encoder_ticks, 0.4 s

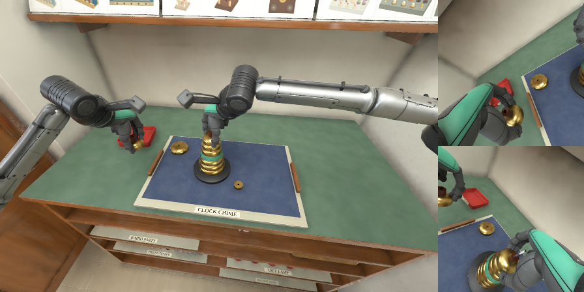R joints 102 34 -93 104 63 -64 65, 556 -3 157, -2 10 -99, 97 25 0, 44, tips 16 18 124, 24 77 125, 6 77 125, -10 40 61, -21 40 55. L joints 45 42 -25 114 38 -93 34, 553 221 147, -1 0 -100, -100 1 1, 39, tips 15 -19 124, 24 -73 125, 7 -73 125, -10 -43 56, -22 -42 50. Torso joints 245. Base. Camera 163 -4 484, 74 -4 -68, -5 -100 1
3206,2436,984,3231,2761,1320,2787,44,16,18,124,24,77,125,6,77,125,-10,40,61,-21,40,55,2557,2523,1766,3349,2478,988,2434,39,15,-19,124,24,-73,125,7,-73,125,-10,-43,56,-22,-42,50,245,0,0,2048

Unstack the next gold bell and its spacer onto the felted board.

3218,2435,979,3230,2771,1321,2787,30,18,49,115,23,62,122,5,62,121,-10,41,57,-21,40,53,2556,2523,1766,3348,2478,988,2434,24,18,-48,116,22,-58,121,7,-60,121,-11,-43,56,-21,-41,51,246,0,0,2048
